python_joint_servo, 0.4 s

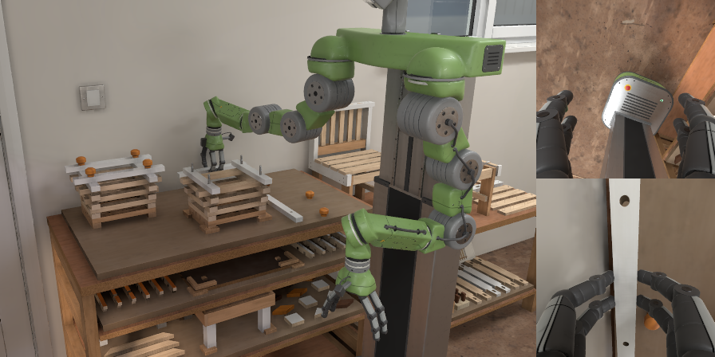R joints 80 43 32 20 146 104 -25, 185 -818 100, 0 -14 -99, -4 99 -14, 23, tips 18 -19 146, 18 20 146, -18 20 146, -18 -20 146. L joints -2 -37 19 126 128 138 -120, 264 190 -2, 0 0 -100, 35 -94 0, 126, tips 18 74 147, 18 -74 147, -18 -74 147, -18 74 147. Torso joints 690. Base. Camera 1031 1077 770, -48 -82 -33, -86 50 1
right.servo_j([1.395, 0.744, 0.560, 0.344, 2.548, 1.821, -0.438])
right.gripper.move(0.023)
right.move_thumb(0.018, -0.019, 0.146)
right.move_index(0.018, 0.020, 0.146)
right.move_middle(-0.018, 0.020, 0.146)
right.move_ring(-0.018, -0.020, 0.146)
left.servo_j([-0.032, -0.637, 0.324, 2.195, 2.228, 2.406, -2.100])
left.gripper.move(0.126)
left.move_thumb(0.018, 0.074, 0.147)
left.move_index(0.018, -0.074, 0.147)
left.move_middle(-0.018, -0.074, 0.147)
left.move_ring(-0.018, 0.074, 0.147)
torso.move(0.690)
base.move(0.000, 0.000, 0.000)

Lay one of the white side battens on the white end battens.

right.servo_j([1.299, 0.764, 0.617, 0.337, 2.484, 1.929, -0.396])
right.gripper.move(0.009)
right.move_thumb(0.018, -0.010, 0.143)
right.move_index(0.018, 0.007, 0.142)
right.move_middle(-0.018, 0.008, 0.142)
right.move_ring(-0.018, -0.008, 0.141)
left.servo_j([-0.033, -0.638, 0.324, 2.196, 2.229, 2.405, -2.099])
